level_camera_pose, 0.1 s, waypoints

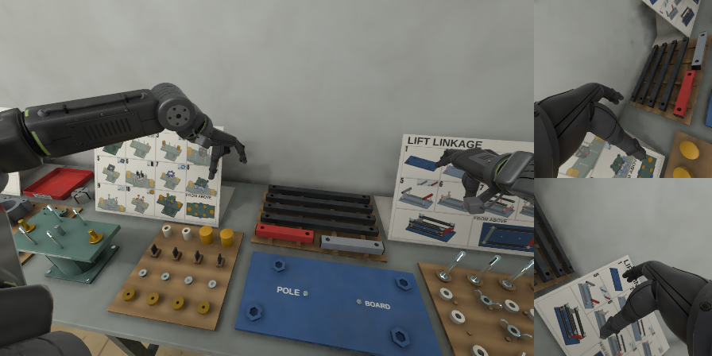R 394 307 382, 31 88 37, -15 -33 93, 81, tips 13 -11 103, 20 89 104, 5 90 105, -9 33 55, -18 33 50. L -98 334 477, 0 100 -1, -69 0 -72, 81, tips 13 11 103, 20 -89 104, 5 -89 105, -8 -34 55, -18 -33 50. Base. Head 24 38. Camera 557, 0 61 79, 100 0 0
R598577345531588537485467593081t500500500i500500500m500500500r500500500l500500500 L476584369500600499431500428081t500500500i500500500m500500500r500500500l500500500 B500500500 E500500

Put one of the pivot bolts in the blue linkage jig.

R607589336515598513523484596081r500500501 L475584369502600499431500427081
